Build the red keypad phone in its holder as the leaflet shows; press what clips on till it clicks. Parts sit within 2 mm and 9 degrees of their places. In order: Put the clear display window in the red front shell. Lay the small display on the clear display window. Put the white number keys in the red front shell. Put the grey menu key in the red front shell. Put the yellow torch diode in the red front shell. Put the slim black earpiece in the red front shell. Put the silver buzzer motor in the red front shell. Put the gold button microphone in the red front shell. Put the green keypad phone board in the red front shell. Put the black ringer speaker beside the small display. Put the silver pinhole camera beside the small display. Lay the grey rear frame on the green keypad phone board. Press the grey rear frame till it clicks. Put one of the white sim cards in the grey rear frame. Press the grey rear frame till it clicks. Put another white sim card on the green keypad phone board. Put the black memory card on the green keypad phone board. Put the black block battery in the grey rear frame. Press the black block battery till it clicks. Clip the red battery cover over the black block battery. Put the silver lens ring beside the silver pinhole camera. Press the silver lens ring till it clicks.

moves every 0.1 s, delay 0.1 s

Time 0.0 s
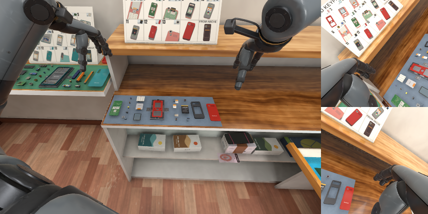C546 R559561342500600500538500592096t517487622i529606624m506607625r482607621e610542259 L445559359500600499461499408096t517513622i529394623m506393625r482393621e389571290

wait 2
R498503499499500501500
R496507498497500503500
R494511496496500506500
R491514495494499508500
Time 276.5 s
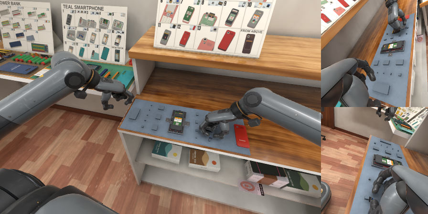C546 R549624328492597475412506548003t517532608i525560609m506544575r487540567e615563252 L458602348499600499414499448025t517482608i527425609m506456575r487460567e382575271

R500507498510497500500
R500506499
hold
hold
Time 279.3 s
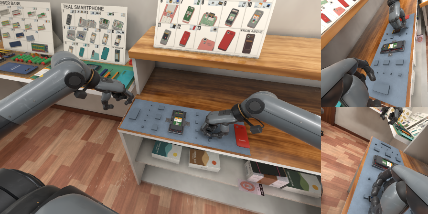C546 R549624329493599486411500545000t518539607i524552609m506544574r487540566e616563249 L458602348499600499414499448025t517482608i527425609m506456575r487460567e382575271

R499502499502494500500t500493500i501508500
R499502499503491499500
R499501500
R500501500
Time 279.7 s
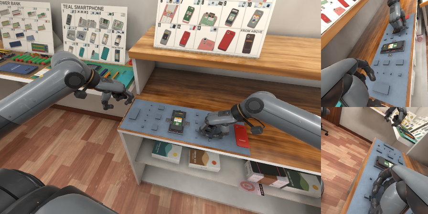C546 R549625329495599488407500538002t518533608i525560609m506544575r487540566e616564250 L458602348499600499414499448025t517482608i527425609m506456575r487460567e382575271

R500503500
R500505500
R500505500
R500503500
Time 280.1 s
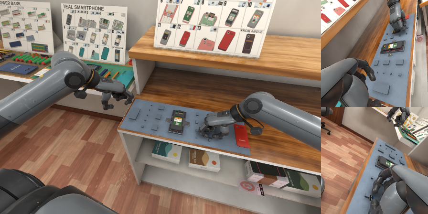C546 R549626329495599488407500537003t517533607i525560609m506544575r487540566e616565250 L458602348499600499414499448025t517482608i527425609m506456575r487460567e382575271

hold
hold
Rt500505500i500496500
Rt500506500i500495500
Ri500494500
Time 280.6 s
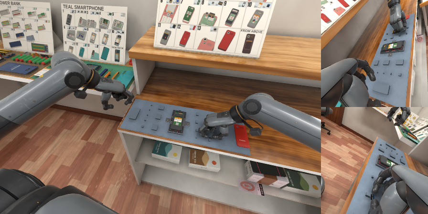C546 R549627329495599488407500538000t517535608i525558609m506544575r487540566e616565250 L458602348499600499414499448025t517482608i527425609m506456575r487460567e382575271

Rt500501500
Rt500500499i500499498m500500499
Ri500499498r500500499
Rm500500498r500500498
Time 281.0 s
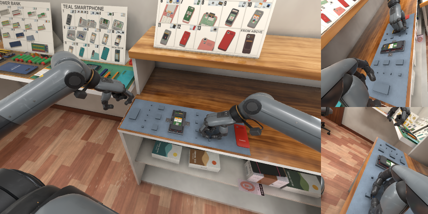C546 R549627329495599488407500538000t517536608i525556609m506544574r487540566e616565250 L458602348499600499414499448025t517482608i527425609m506456575r487460567e382575271

hold
hold
R501500501
R501501502
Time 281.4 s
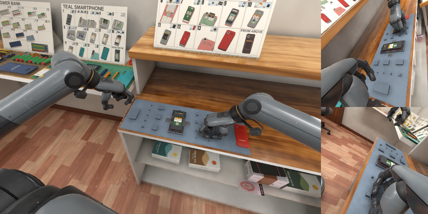C546 R549627329495599488407500538000t517535608i525556609m506544573r487540565e616565250 L458602348499600499414499448025t517482608i527425609m506456575r487460567e382575271

R501500503i500499500
R501500503
hold
hold
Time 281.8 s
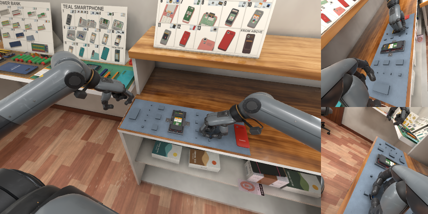C546 R550627330495599488407500537000t517536607i525555609m506544573r487540565e615565251 L458602348499600499414499448025t517482608i527425609m506456575r487460567e382575271

Rt500502500i500498500m500500502r500500502
Rt500505500i499495500
Rm500500502
Rt500499500i500501500
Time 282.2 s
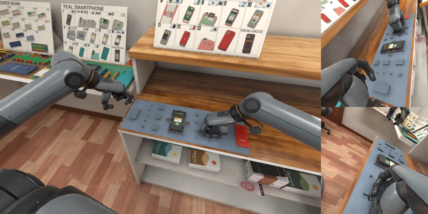C546 R550627330495599488407500538000t517539607i524552609m506544574r487540566e615565251 L458602348499600499414499448025t517482608i527425609m506456575r487460567e382575271

R500500500501497500500t500493500i501509500
R499499500503493499500
R499499499504491499500
R499499499504490499500
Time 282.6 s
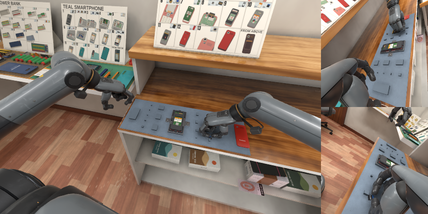C546 R549627330497600491405500531002t517533607i525560609m506544575r487540566e615566251 L458602348499600499414499448025t517482608i527425609m506456575r487460567e382575271

R499499499504490499500
R499499500504490499500
R499499500504490499500
R499499500504490499500
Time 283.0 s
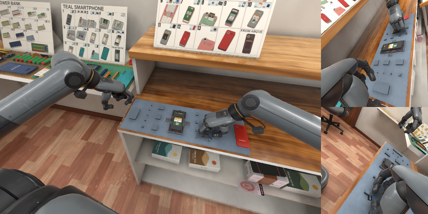C546 R549627330499600497401499517003t517532607i525561609m506544575r487540566e614566252 L458602348499600499414499448025t517482608i527425609m506456575r487460567e382575271

R499499499503493500500
R500500499501497500500
hold
hold
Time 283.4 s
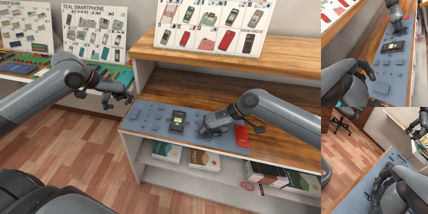C546 R549626330499600500400499508003t517532607i525561609m506544575r487540566e614567253 L458602348499600499414499448025t517482608i527425609m506456575r487460567e382575271

hold
R500501500
R500502500
R500502500
R500502500
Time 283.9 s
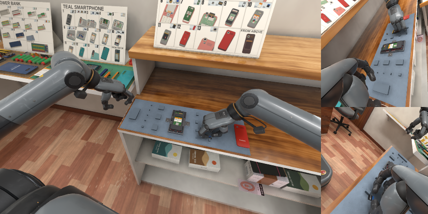C546 R549627330499600500400499508003t517532607i525561609m506544575r487540566e614567253 L458602348499600499414499448025t517482608i527425609m506456575r487460567e382575271

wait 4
R500500500
hold
hold
R500501500t501502500i500499500
Ri500498499m500500498r500500499
Ri500499500m500501500r500501500
Rm500500499r500500499
Rt500501500m500500498r500500498
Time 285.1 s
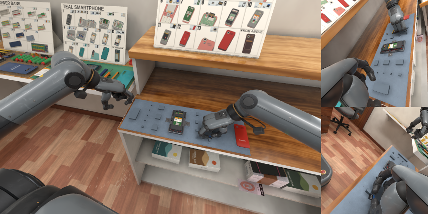C546 R549628330499600500400499508001t518534607i525559609m506544572r487540564e613567253 L458602348499600499414499448025t517482608i527425609m506456575r487460567e382575271

Ri500499500
Rm500500498r500500498
hold
R500501500t500501500m500500499
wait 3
R500500500
hold
hold
Rt500501500i500499500
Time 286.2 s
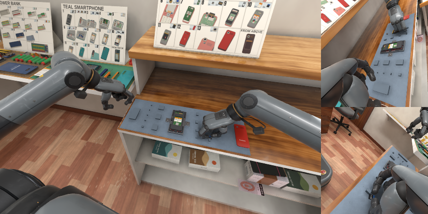C546 R549628330499600500400499508000t518535607i525558609m506544571r487540563e613567253 L458602348499600499414499448025t517482608i527425609m506456575r487460567e382575271

Rr500500499
Rm500500499
Rt500502499i500499499
hold
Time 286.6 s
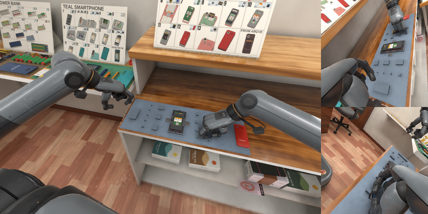C546 R549628330499600500400499508000t518536607i525558609m506544571r487540563e613567253 L458602348499600499414499448025t517482608i527425609m506456575r487460567e382575271

hold
R500499500t500501500i500499500
R500498500
R500497501
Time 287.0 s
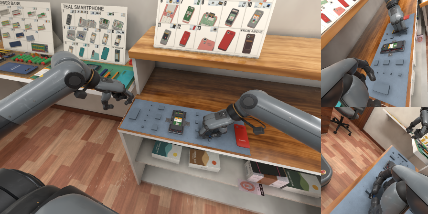C546 R549627330499600500400499508000t518536607i525558609m506544570r487540563e613567253 L458602348499600499414499448025t517482608i527425609m506456575r487460567e382575271

R500496501m500500501
R500494500r500500501
R500493500
R500495500
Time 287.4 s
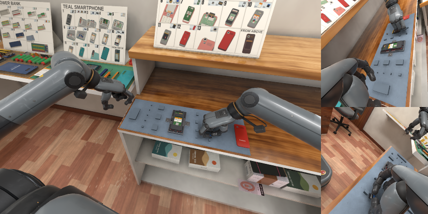C546 R549625330499600500400499508000t518536607i525558609m506544571r487540563e614566253 L458602348499600499414499448025t517482608i527425609m506456575r487460567e382575271

hold
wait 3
R497498501501500500500
R494496502503501500500m500500501
R490495504505502500500
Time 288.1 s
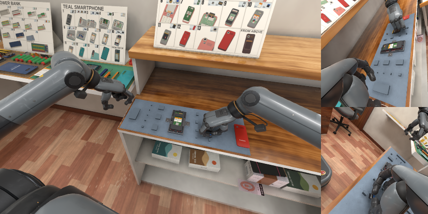C546 R548624331499600501400499509000t518536607i525558609m506544571r487540563e614566253 L458602348499600499414499448025t517482608i527425609m506456575r487460567e382575271

R487494505506503499500
R483493506508505499500
R480493507510506499500
R478495508512507499500
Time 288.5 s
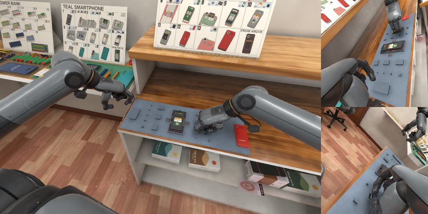C546 R542621334501599511401499515000t518536607i525558609m506544572r487540563e614565253 L458602348499600499414499448025t517482608i527425609m506456575r487460567e382575271

R477497509513507499500
R476499509513507500500e498503502
R476499509513507500500
R476499509512507499500
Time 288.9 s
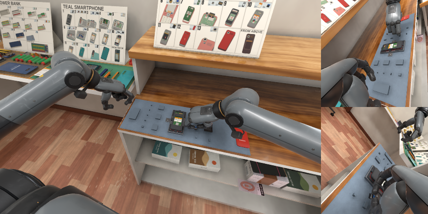C546 R532620338505596529403497525000t518536607i525558609m506544572r487540563e613567254 L458602348499600499414499448025t517482608i527425609m506456575r487460567e382575271

R475501508512506499500
R477501508512506499500
R480501507512506500500
R484502506510506500500
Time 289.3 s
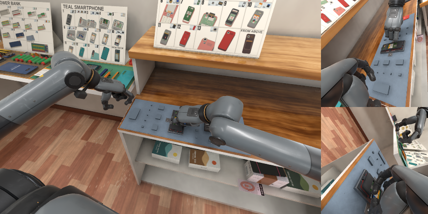C546 R522620342509589544406493533000t518536607i525558609m506544572r487540563e608576256 L458602348499600499414499448025t517482608i527425609m506456575r487460567e382575271

R487502505508505500500
R491501503506503500500
R494501502504501499500
Rt500501500i500498500m500500503r500500503
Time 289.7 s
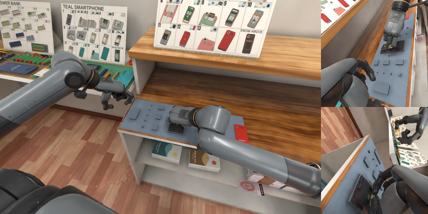C546 R517620344512584552408490538000t518537607i525557608m506544572r487540563e605583256 L458602348499600499414499448025t517482608i527425609m506456575r487460567e382575271

Rt500504500i500496500
Ri500496500
Rt500504500i500496500
Rt500499500i500499500
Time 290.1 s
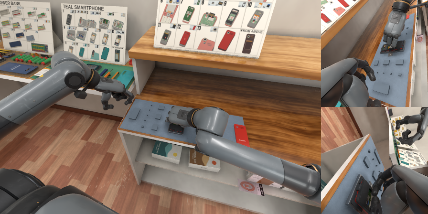C546 R517620345513584553408490538000t518540607i525553609m506544575r487540566e604583256 L458602348499600499414499448025t517482608i527425609m506456575r487460567e382575271

R501499501497501501500t501504498i500495498m500500499r500500499
R503497502491501503500t501511494i499489493m500500497r500500497
R504494502486502504500t503518489i499484488
R504494503485502504500t502514492i499488491m500500497r500500497
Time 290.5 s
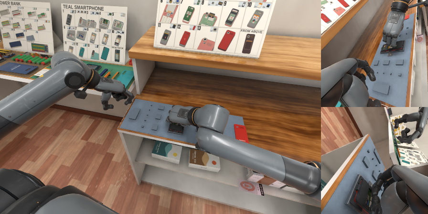C546 R518620345511588546409491540000t517542606i524550608m506544573r487540565e605579259 L458602348499600499414499448025t517482608i527425609m506456575r487460567e382575271

R504494502485502504500t502508496i499493495m500500497r500500497
R504494502485502504500t502502498i500497498m500500497r500500497
R504494503485502505500t501498501i500501501m500500497r500500497
R504495503485502505500i500502500m500500497r500500497
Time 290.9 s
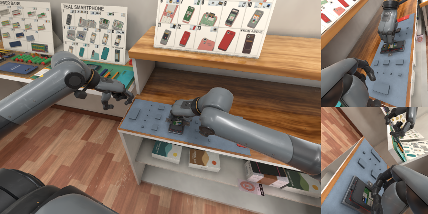C546 R519618345506597524410495544000t516542606i524550608m506544569r487540561e604572263 L458602348499600499414499448025t517482608i527425609m506456575r487460567e382575271

R505495503485502504500t501499500i500501500m500500497r500501498
R505495503486502504500m500500499r500501500
R503496502489502503500m500500501r500501501
R501498500494501502500t502508496i500493496m500500502r500500502
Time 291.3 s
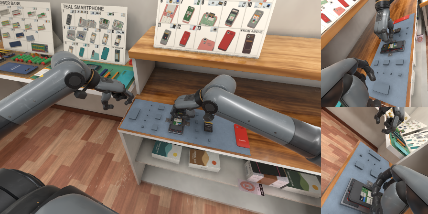C546 R521616346500600503412499547000t516540606i524552608m506544567r487541559e601569267 L458602348499600499414499448025t517482608i527425609m506456575r487460567e382575271

Rt503515492i499487491m500500501r500500501
Rt503516490i499486489m500500497r500501498
Rt502510494i499491493m500500497r500501497
Rt503504497i500496497m500500497
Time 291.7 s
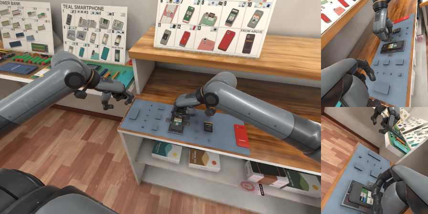C546 R521616346499600500412499548000t515544605i524549606m506544566r487542559e601569267 L458602348499600499414499448025t517482608i527425609m506456575r487460567e382575271

Rt502498501i500501501m500500497r500501498
Rt501495502i500503502r500501498
Ri500503502m500501500r500501500
Rt503497501i500505502m500500502r500500501
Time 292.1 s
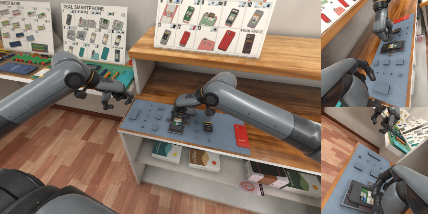C546 R521616346499600500412499548000t515541606i524552608m506544563r486543556e601569267 L458602348499600499414499448025t517482608i527425609m506456575r487460567e382575271

Rt520508502i502522511m500497515r500497507
Rt538523497i505560510m500517549r501499533
Rt543538485i507574495m500567558r498533559
Rt528547473i506561481m500610520r493588544
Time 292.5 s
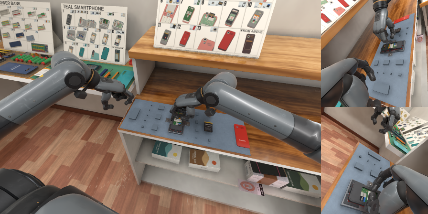C546 R521616346499600500412499548001t544552607i528593623m506546598r487538577e601569267 L458602348499600499414499448025t517482608i527425609m506456575r487460567e382575271

Rt505543469i504532480r491598511
Rt495527480r493570481
Rt495509494i500501500m500510492
Rt497494506i497478518m500480514r500499500
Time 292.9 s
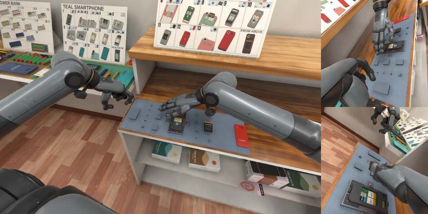C546 R521616346499600500412499548029t561599575i533639601m506650604r479639603e601569267 L458602348499600499414499448025t517482608i527425609m506456575r487460567e382575271

Rt493479512i494445528m500433520r505453519
Rt483467511i492424520m500402488r508410501
Rt471458502i494436506m500419459r507412463
Rt472465496m500460456r504448452
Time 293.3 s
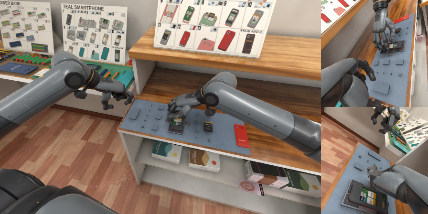C546 R521616346499600500412499548000t550575587i526576629m506564613r485571614e601569267 L458602348499600499414499448025t517482608i527425609m506456575r487460567e382575271

Rt480477494m500491478
Rt491492495i500495499m500498493r500498491
Rt496496497i500495499m500500495r500499494
Rt498498498i500496499r500500495
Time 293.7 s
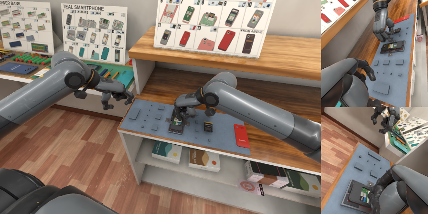C546 R521616346499600500412499548000t526546582i524552625m506544578r487540572e601569267 L458602348499600499414499448025t517482608i527425609m506456575r487460567e382575271

Ri500498499
Ri500497499
hold
hold
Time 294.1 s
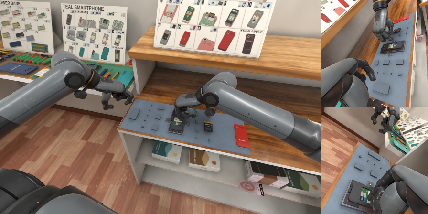C546 R521616346499600500412499548000t524545580i524548624m506544575r487540567e601569267 L458602348499600499414499448025t517482608i527425609m506456575r487460567e382575271

hold
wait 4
R501501499502499506500
R501502498504498513500
R502503498505498517500
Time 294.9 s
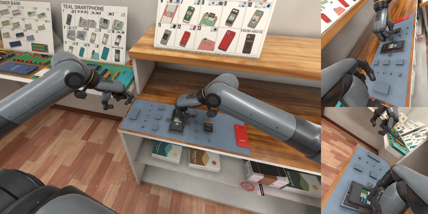C546 R521616345490599503412490547000t524544580i524548624m506544575r487540567e603572264 L458602348499600499414499448025t517482608i527425609m506456575r487460567e382575271

R501504498506497518500
R501505498506497518500
R501505498506498518500
R501505498505498517500
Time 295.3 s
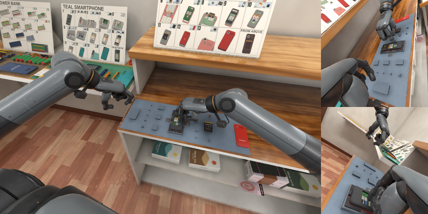C546 R520617345464593511417463541000t524544580i524548624m506544575r487540567e605583256 L458602348499600499414499448025t517482608i527425609m506456575r487460567e382575271

R500506498505497517500
R501506498505497515500
R501505499504498512500
R500503500502499507500
